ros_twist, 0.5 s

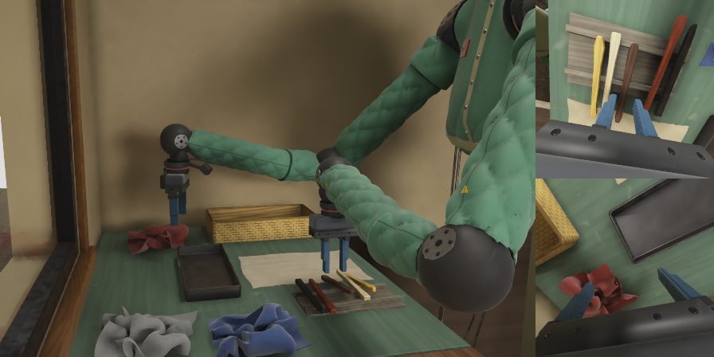R 854 -198 112, 0 0 -100, 0 100 0, 110. L 454 49 59, -1 5 -100, 97 25 0, 30. Base. Camera 599 1159 467, 1 -98 -18, -100 -1 1

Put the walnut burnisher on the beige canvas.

right_twist: {linear: {x: 0.000, y: -0.001, z: -0.001}, angular: {x: 0.00, y: 0.00, z: 0.00}}
right_gripper: {position: 0.110}
left_twist: {linear: {x: -0.003, y: -0.007, z: -0.038}, angular: {x: 0.19, y: 0.04, z: 0.04}}
left_gripper: {position: 0.027}
cmd_vel: {linear: {x: 0.000, y: 0.000}, angular: {z: 0.000}}
